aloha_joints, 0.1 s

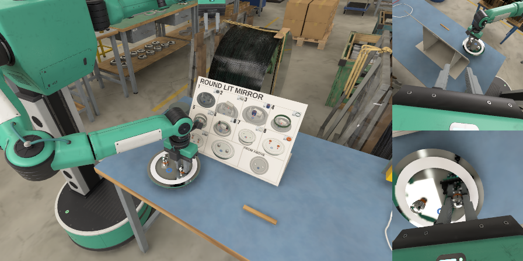R joints 66 19 -81 76 -112 85 -27, 646 -58 53, 0 1 -100, 99 -12 0, 23. L joints 89 79 -74 102 -53 66 -44, 573 372 414, 33 -70 -64, -90 -43 1, 33. Torso joints 694. Base. Camera 949 -536 686, -35 69 -63, 90 44 -2
[1.550, 1.383, -1.294, 1.788, -0.932, 1.158, -0.765, 0.30, 1.149, 0.324, -1.407, 1.329, -1.963, 1.484, -0.468, 0.21, 0.694, 0.000, 0.000, 0.000]

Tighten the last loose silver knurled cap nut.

[1.550, 1.383, -1.294, 1.788, -0.932, 1.158, -0.765, 0.30, 1.151, 0.324, -1.411, 1.330, -1.963, 1.482, -0.490, 0.16, 0.693, 0.000, 0.000, 0.000]
